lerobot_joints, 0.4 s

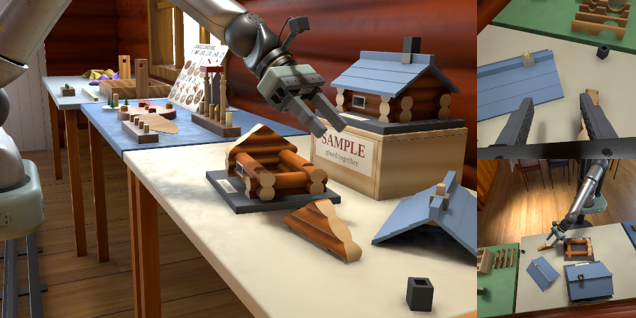R joints 10 31 -28 97 -54 18 -96, 564 -432 173, 32 -72 -62, -91 -40 0, 52. Torso joints 387. Base. Camera 116 -1075 317, 40 88 -25, 91 -41 1
{"j1.pos": 10.5, "j2.pos": 31.1, "j3.pos": -27.5, "j4.pos": 97.3, "j5.pos": -53.6, "j6.pos": 18.2, "j7.pos": -96.4, "grip.pos": 47, "t1.pos": 386.6, "forward.pos": 0.0, "left.pos": 0.0, "turn_left.pos": 0.0}

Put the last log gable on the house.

{"j1.pos": 13.5, "j2.pos": 40.9, "j3.pos": -30.3, "j4.pos": 92.8, "j5.pos": -49.4, "j6.pos": 22.5, "j7.pos": -88.1, "grip.pos": 47, "t1.pos": 386.6, "forward.pos": 0.0, "left.pos": 0.2, "turn_left.pos": 0.0}
